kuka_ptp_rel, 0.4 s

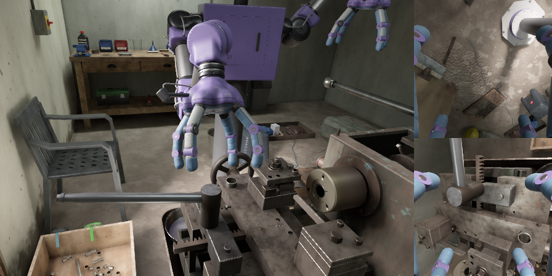R joints 43 -3 92 45 -133 -93, 755 -240 309, 50 -1 -87, -68 62 -39, 168, tips 0 -94 179, 93 0 179, 0 93 179, -93 0 179. L joints 24 138 127 -70 103 -98, 328 364 527, 0 0 -100, 0 -100 0, 195, tips 0 110 179, 110 0 179, 0 -110 179, -110 0 179. Camera 1248 -357 602, -89 17 -43, 17 98 4

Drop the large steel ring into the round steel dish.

R: PTP_REL {A1 -1.53, A2 2.32, A3 2.82, A4 8.97, A5 -2.61, A6 12.14}
R: GRIP(141.8)
R: SET_thumb({thumb_x 0.0, thumb_y 10.2, thumb_z 0.0})
R: SET_index({index_x -13.4, index_y 0.0, index_z -0.1})
R: SET_middle({middle_x 0.0, middle_y -12.5, middle_z -0.1})
R: SET_ring({ring_x 12.5, ring_y 0.0, ring_z -0.1})
